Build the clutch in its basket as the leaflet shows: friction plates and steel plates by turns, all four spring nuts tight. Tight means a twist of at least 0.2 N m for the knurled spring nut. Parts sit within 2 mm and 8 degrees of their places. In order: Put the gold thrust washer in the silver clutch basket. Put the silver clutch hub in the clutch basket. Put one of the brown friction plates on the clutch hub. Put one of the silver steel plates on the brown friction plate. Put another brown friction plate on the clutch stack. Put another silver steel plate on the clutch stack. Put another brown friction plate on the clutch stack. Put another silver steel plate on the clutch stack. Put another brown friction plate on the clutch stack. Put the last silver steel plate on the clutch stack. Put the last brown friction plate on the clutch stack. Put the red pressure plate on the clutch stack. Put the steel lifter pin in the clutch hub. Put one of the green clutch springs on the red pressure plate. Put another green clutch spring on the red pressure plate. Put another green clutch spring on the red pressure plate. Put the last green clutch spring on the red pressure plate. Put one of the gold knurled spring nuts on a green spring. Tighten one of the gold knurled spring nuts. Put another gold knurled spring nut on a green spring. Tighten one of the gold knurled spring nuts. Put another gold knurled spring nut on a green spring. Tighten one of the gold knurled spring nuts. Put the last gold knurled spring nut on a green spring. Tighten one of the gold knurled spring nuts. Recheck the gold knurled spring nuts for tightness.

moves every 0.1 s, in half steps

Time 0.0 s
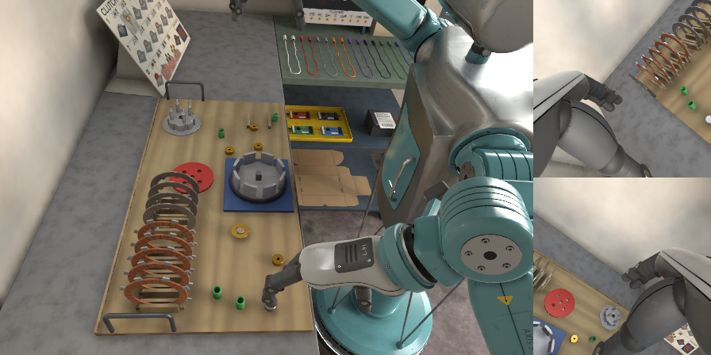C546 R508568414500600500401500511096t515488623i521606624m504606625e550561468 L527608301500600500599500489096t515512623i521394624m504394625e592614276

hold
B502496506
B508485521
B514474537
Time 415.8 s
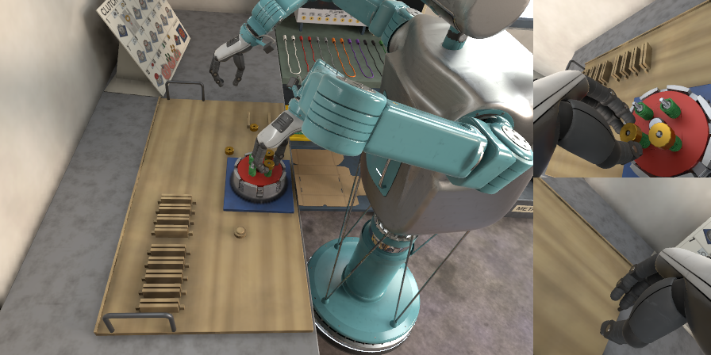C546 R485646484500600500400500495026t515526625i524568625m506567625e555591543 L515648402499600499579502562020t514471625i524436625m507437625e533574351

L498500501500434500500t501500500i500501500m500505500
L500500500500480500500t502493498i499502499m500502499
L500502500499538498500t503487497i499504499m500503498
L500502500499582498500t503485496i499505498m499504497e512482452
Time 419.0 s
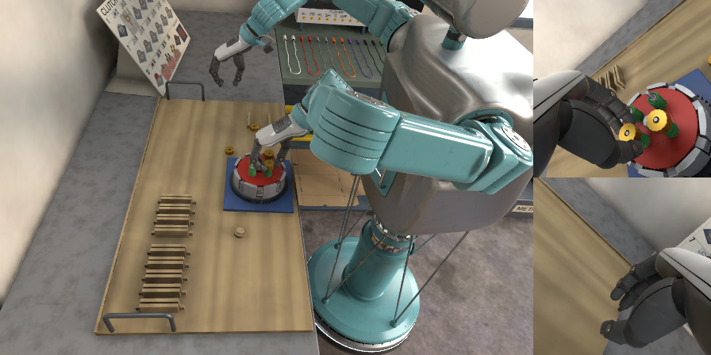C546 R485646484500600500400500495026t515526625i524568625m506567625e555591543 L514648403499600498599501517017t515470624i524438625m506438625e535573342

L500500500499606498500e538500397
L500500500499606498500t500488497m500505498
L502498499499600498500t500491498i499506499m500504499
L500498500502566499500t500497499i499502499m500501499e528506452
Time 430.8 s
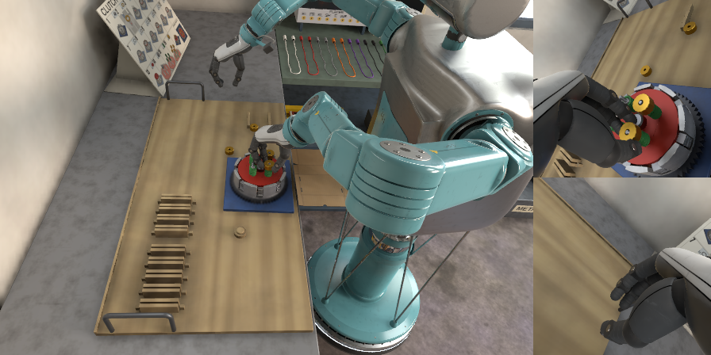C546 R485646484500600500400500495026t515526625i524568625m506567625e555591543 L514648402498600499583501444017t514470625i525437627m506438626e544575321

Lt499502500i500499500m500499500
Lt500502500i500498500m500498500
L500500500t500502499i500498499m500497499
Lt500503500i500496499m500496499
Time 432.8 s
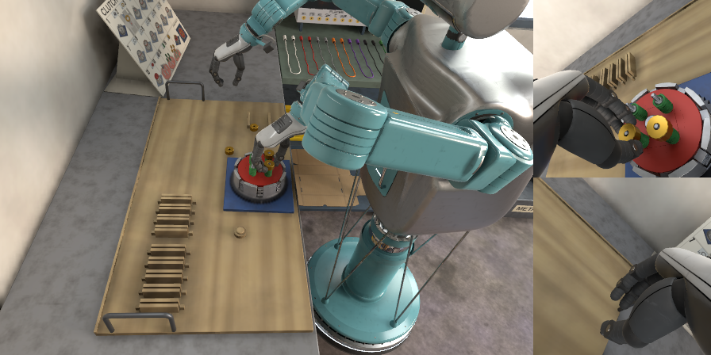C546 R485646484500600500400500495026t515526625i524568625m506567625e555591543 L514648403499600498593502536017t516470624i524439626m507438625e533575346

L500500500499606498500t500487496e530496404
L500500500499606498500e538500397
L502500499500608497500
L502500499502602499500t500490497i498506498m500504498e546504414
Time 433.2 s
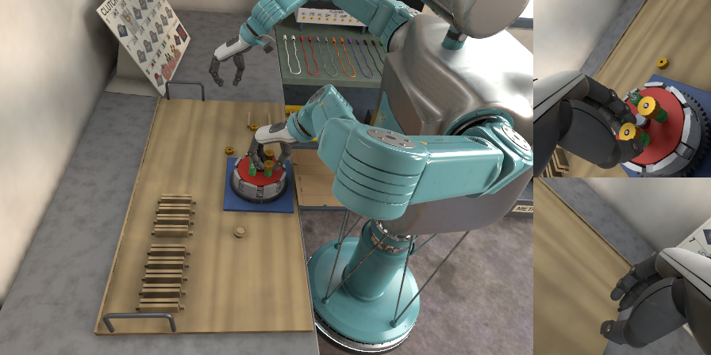C546 R485646484500600500400500495026t515526625i524568625m506567625e555591543 L515648402499600498592500460016t517470624i525438626m506439625e541575326

L501500502502566499500t499497499i499503499m500500499
L500498500500520500500t499501500i500501500m500499500
L500500500500462500500t499502500i500499500m500499500
L500500500503418500500t499502500i500499500m500498500
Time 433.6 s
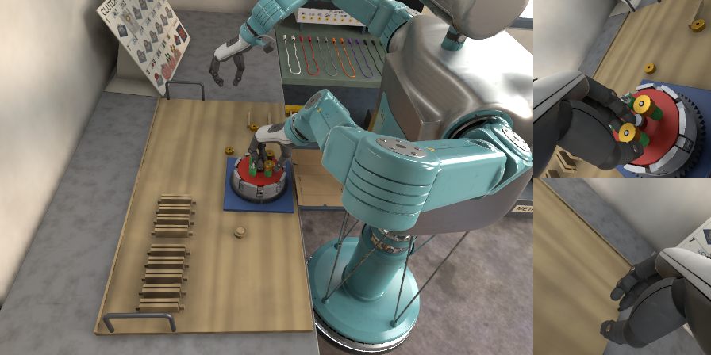C546 R485646484500600500400500495026t515526625i524568625m506567625e555591543 L515648403499600498592500460021t515472624i525437626m507436626e543575323

L500500500503398500500t500502500i500498500m500498500e458496585
L497502497501392502500t500502500i500498500m500498500
L499504496498392501500t500501500e460502604
L499502498500394500500t500497500i499505499m499504499
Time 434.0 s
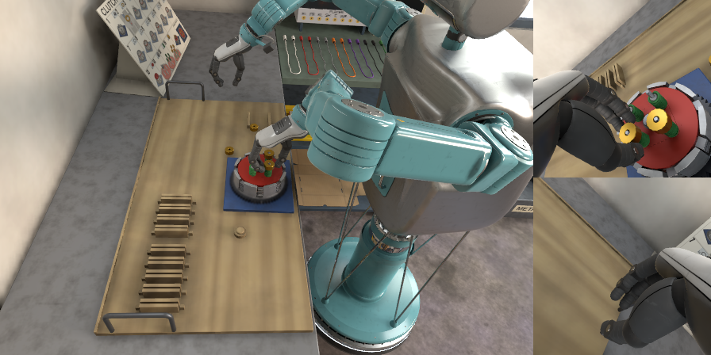C546 R484646484500600500400500495026t515526625i524568625m506567625e555591543 L514648402499600499593501536024t515474624i525435626m507434626e535575341

L498500501500394500500t500495500i499507499m499506499e478514587
L501500502498400501500i499506500m500505500
L501500502498436501500t501500500i499500500m500504500
L500500500500480500500t501496499i499502499m500501499
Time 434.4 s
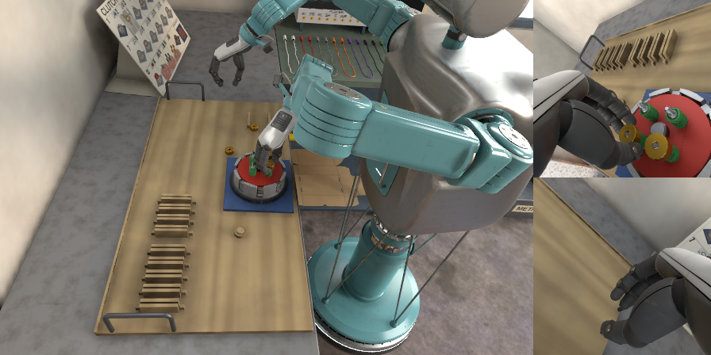C546 R484646484500600500400500495026t515526625i524568625m506567625e555590543 L514648403499600499558502581020t514473625i524438626m506438626e531579355

L500500500500536500500t502491498i499505498m500503498
L500500500500582500500t502487497i499507498m500504498e513480449
L500500500499604498500t501490497i499506498
L500500500499606498500t501489497i499507498e525484413
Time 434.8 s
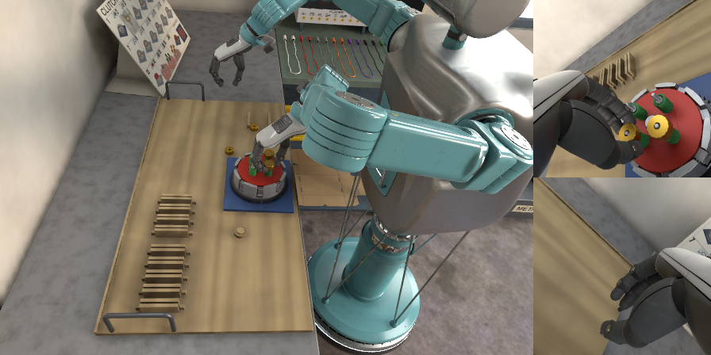C546 R485646484500600500400500495026t515526625i524568625m506567625e555591543 L514648403499600498594501535017t515471624i524438626m506439625e533576346

L500500500499606498500t500488497i499508498m500504498
L500500500499606498500m500505498e538502397
L502500499499606498500
L502500499500598500500t500491498i499506498m500503499e543508419
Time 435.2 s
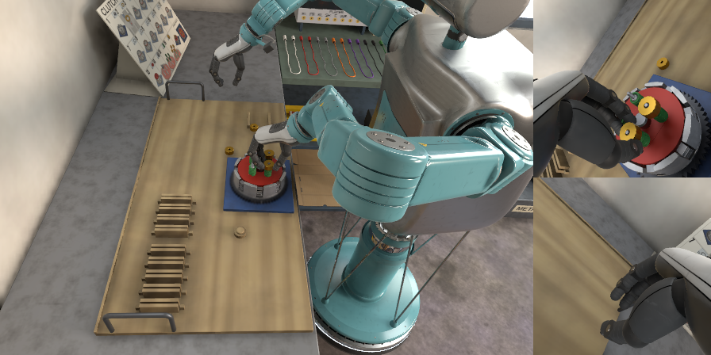C546 R485646484500600500400500495026t515526625i524568625m506567625e555590543 L514648402498600498591501460016t516470624i525438626m506439625e541576326

L501500502502564499500t499498499i499503499m500500499
L501500502502526499500t499501500i500500499m500499500
L501500502500506497500t499502500i500499500m500499500
Lt499502500i500499500m500498500
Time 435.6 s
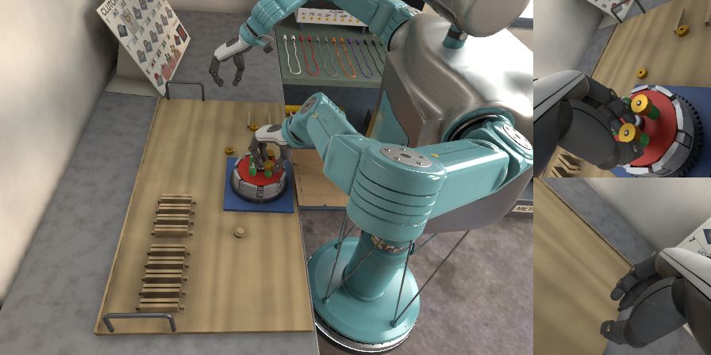C546 R485646484500600500400500495026t515526625i524568625m506567625e555590543 L514648403499600499581500442020t515472624i525436626m506437625e545577320

L500500500500500500500t500503500i500498500m500498500
Lt500502500m500498500
Lt500500499
L500500500500492500500t500499500i500497500m500498500
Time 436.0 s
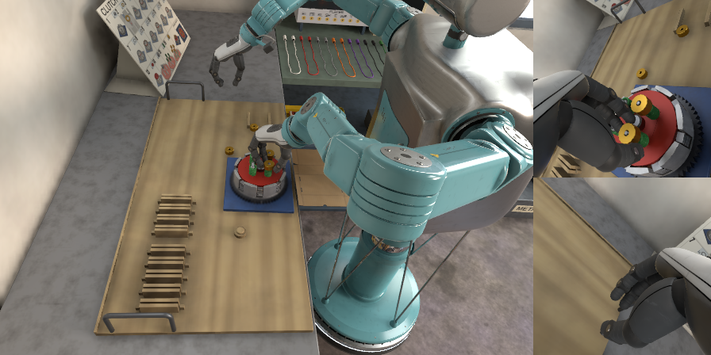C546 R485646484500600500400500495026t515526625i524568625m506567625e555590543 L514648403499600499582501443024t515474624i525435626m506435625e545577320

L500500500500456500500
L500500500500418500500i499498500e466490563
L500500500501398502500
L499502498501394502500
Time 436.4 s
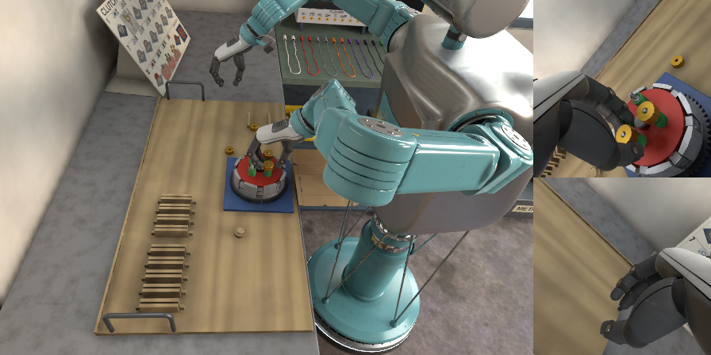C546 R485646485500600500400500495026t515526625i524568625m506567625e555591543 L515648403499600499600501498026t515473624i524432626m507433625e539575331

L498504494500392500500e462500600
L497502497500392500500t500497500i500504500
L500498503498394501500t500495500i500506500
L501500502498402501500t500499500i500506500e486510578
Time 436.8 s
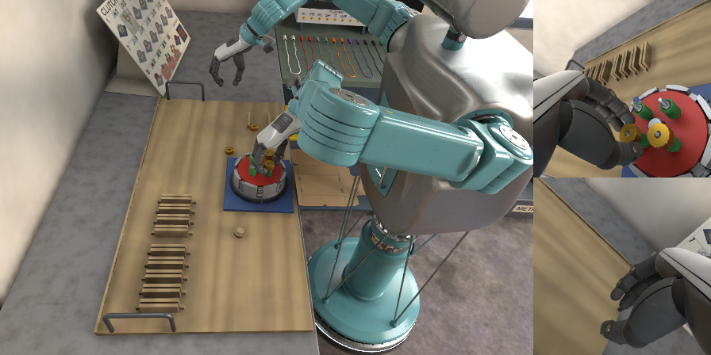C546 R485646484500600500400500495026t515526625i524568625m506567625e555591543 L515648403499600499572502569022t514472625i524436626m506433625e532578350

L500502500500436500500t500501500i500506500e497490551
L500500500500480500500t501496499i500503499m500501500
L500500500500536500500t502489497i499503498m500504499e507482484
L500500500499582498500t502488497i499503498
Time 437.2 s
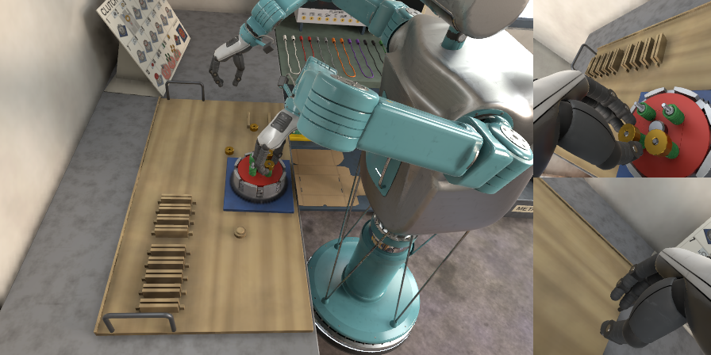C546 R485646484500600500400500495026t515526625i524568625m506567625e555591543 L514648403499600499573502568019t515471624i524438625m506435625e532575355

L502500499499602498500t501493499i499503499m500501500
L500500497499606498500i499504499m500501500
L500500497499608498500t499493498m500501499
L500500500499608498500t498491497i499506498m500502499
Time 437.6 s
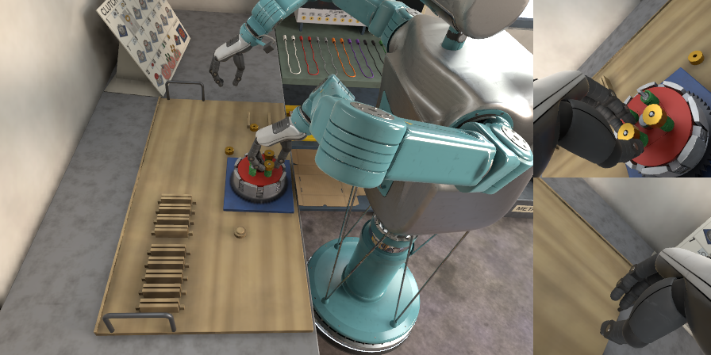C546 R485646484500600500400500495026t515526625i524568625m506567625e555591543 L515648403499600498600501498018t517470624i524437625m506436624e537574337

L499500498500608500500t498490497m500502499e545506400
L500498500502602499500t498493498i499506498
L501500502502566499500t499498499i500503499m501498500
L498500501502528499500t500501500i500501500m500499500
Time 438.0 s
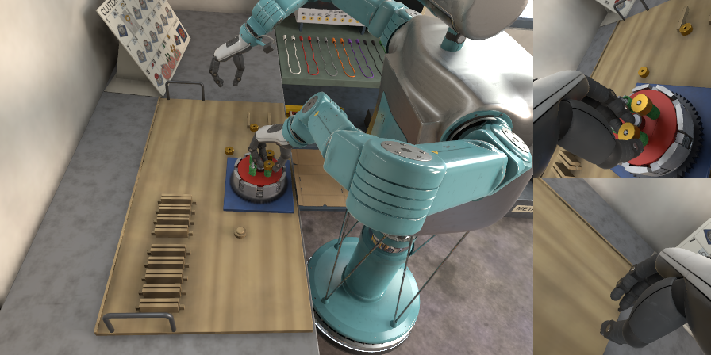C546 R484646484500600500400500495026t515526625i524568625m506567625e555591543 L515648403499600499582500443019t517470624i524436625m506436624e544575321

Lt500502500i500499500m500498500
Lt500502500i500498500m500497500
hold
Lm500499500
L500500500500492500500i500499500m500501500
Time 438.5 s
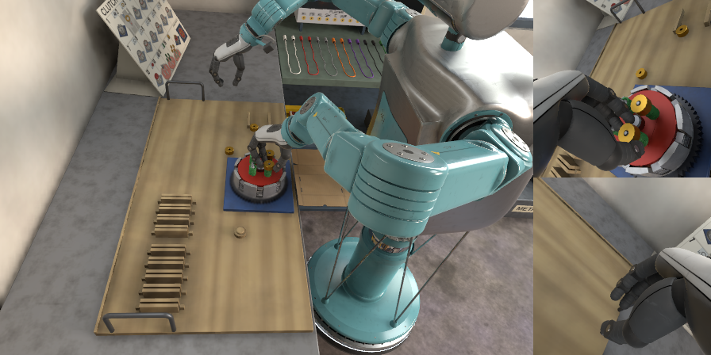C546 R485646484500600500400500495026t515526625i524568625m506567625e555591543 L515648403499600499581500442023t517472624i524434625m506433624e545575320

L500500500500454500500t499501501i500498500m500501501
L500500500500412500500i500499500m500500501e463494566
L500500500500390503500t499501500
L497502497500386503500e457496606
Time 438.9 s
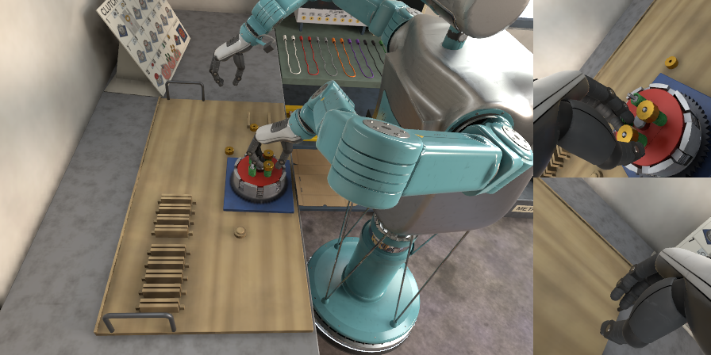C546 R485645485500600500400500495026t515526625i524568625m506567625e555590543 L515648403499600499600501491025t516473625i524433625m507434625e538574332

L499506496501386502500
L500502500501394502500t499500500e472508597
L501498502498432501500
hold
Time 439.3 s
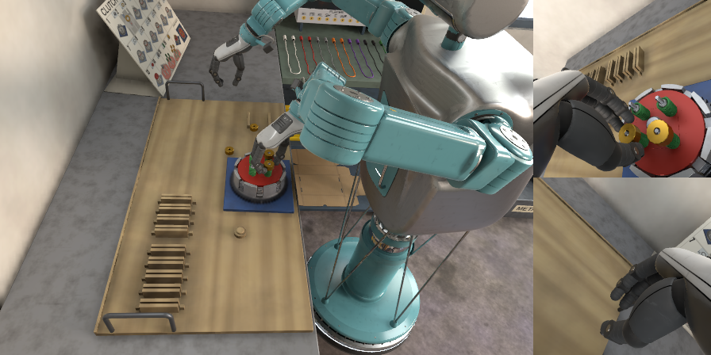C546 R484646484500600500400500495026t515526625i524568625m506567625e555591543 L514648403499600500583501555025t516473624i524433625m506434625e533576350

hold
Lt500498500i500503500m500502500
L501500502500500500500t500495500i500505500m500505500
Li500505500
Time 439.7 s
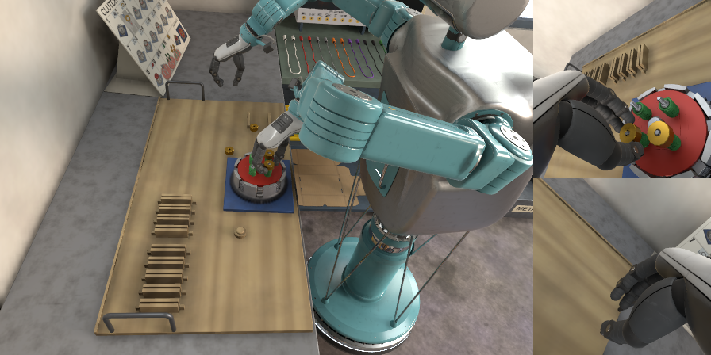C546 R485646484500600500400500495026t515526625i524568625m506567625e555591543 L515648403499600499581502559021t515472624i524435626m506435625e533576350

Lt500498500i500506500m500505500
Lt500495499i499504499m500502499
Lt502482494i498509496m500507496
Lt503471488i497513494m499512493
Lt504469487i497515494m499514494
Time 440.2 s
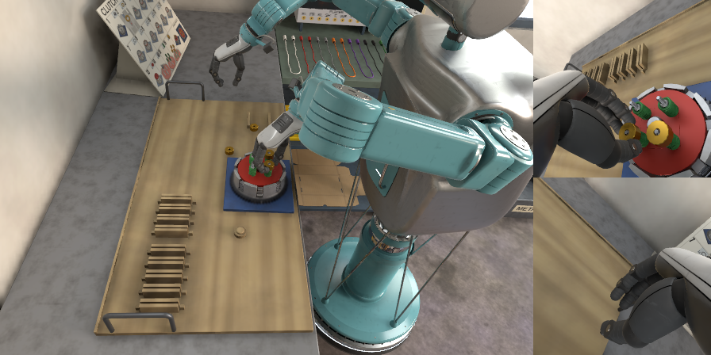C546 R485646484500600500400500495026t515526625i524568625m506567625e555591543 L515648403499600499581502559016t515469624i524438625m506438624e532576350

L499500498500506500500i498516494
L499500498499546498500
L499500498499588498500t503470487e519492425
L500500500500608500500
